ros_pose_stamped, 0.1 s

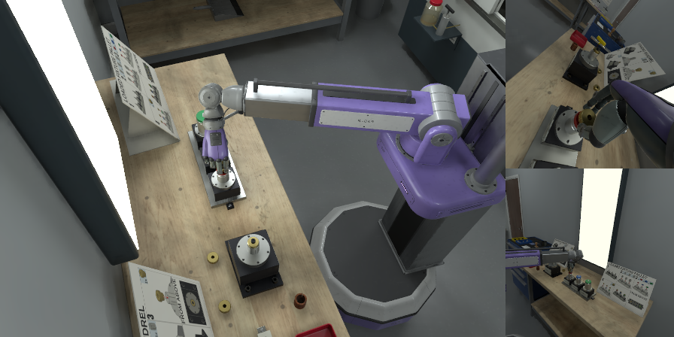R 658 -125 999, 0 0 -100, 16 99 0, 26, tips 17 26 122, 24 66 123, 5 68 123, -8 30 72, -17 31 63. Base. Camera 767 658 2092, -15 -56 -82, -97 26 0
pose: {position: {x: 0.6578, y: -0.1253, z: 0.9989}, orientation: {x: -0.080, y: -0.997, z: 0.001, w: 0.001}}
gripper: {position: 0.0264}
thumb: {thumb_x: 0.0169, thumb_y: 0.0255, thumb_z: 0.1215}
index: {index_x: 0.0239, index_y: 0.0661, index_z: 0.1228}
middle: {middle_x: 0.0046, middle_y: 0.0677, middle_z: 0.1225}
ring: {ring_x: -0.0081, ring_y: 0.0301, ring_z: 0.0724}
little: {little_x: -0.0166, little_y: 0.0308, little_z: 0.0633}
base: {forward: 0.0000, left: 0.0000, turn_left: 0.000}

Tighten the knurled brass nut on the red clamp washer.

pose: {position: {x: 0.6597, y: -0.1247, z: 0.9992}, orientation: {x: -0.252, y: -0.968, z: 0.001, w: 0.000}}
gripper: {position: 0.0120}
thumb: {thumb_x: 0.0184, thumb_y: 0.0609, thumb_z: 0.1051}
index: {index_x: 0.0211, index_y: 0.0461, index_z: 0.1173}
middle: {middle_x: 0.0055, middle_y: 0.0497, middle_z: 0.1150}
ring: {ring_x: -0.0081, ring_y: 0.0291, ring_z: 0.0684}
little: {little_x: -0.0156, little_y: 0.0302, little_z: 0.0593}
base: {forward: 0.0001, left: 0.0000, turn_left: 0.000}
